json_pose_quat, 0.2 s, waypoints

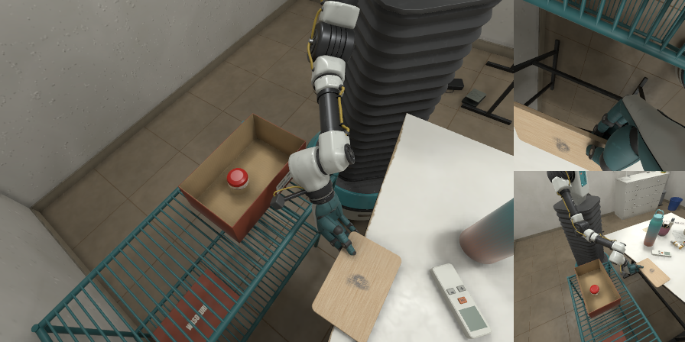R 607 -335 67, 88 45 -16, -14 -7 -99, 3, tips 16 26 124, 20 44 123, 4 44 123, -12 48 121, -28 50 110. Camera 774 -502 728, -54 -2 -84, 11 99 -10
{"arm": {"position": [0.607, -0.335, 0.067], "rotation": [0.555, -0.650, 0.396, -0.336], "gripper": 0.003, "thumb": [0.016, 0.026, 0.124], "index": [0.020, 0.044, 0.123], "middle": [0.004, 0.044, 0.123], "ring": [-0.012, 0.048, 0.121], "little": [-0.028, 0.050, 0.110]}}

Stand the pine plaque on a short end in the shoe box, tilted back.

{"arm": {"gripper": 0.000, "thumb": [0.019, 0.063, 0.107], "index": [0.018, 0.022, 0.110], "middle": [0.006, 0.034, 0.118], "ring": [-0.012, 0.047, 0.121], "little": [-0.028, 0.048, 0.109]}}
